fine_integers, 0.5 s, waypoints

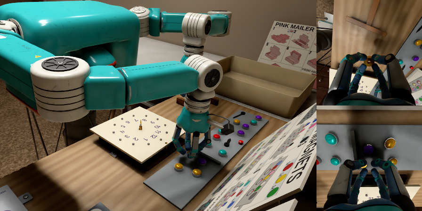R 510 -37 28, -1 0 -100, -75 -66 1, 18, tips 0 -17 124, 14 0 123, 0 15 123, -14 0 123. L 388 153 93, 1 1 -100, 48 88 1, 21, tips 0 16 123, 17 0 123, 0 -18 123, -18 0 123. Base. Camera 735 -515 419, -51 73 -46, 80 60 6
50954,-3656,2794,28527,-12997,-128,1840,0,-1693,12354,1445,0,12287,0,1487,12285,-1446,0,12278,38817,15290,9321,7812,30345,122,2125,0,1649,12257,1679,0,12293,0,-1816,12321,-1755,0,12323,0,0,0

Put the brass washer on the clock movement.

50873,-2852,3727,28499,-13001,-114,2739,0,-2034,12251,2045,0,12287,0,1944,12318,-1934,0,12313,38829,15288,9314,8026,30325,153,682,0,1171,12080,976,200,12008,-100,-1192,12098,-1076,200,12004,11,2,-4
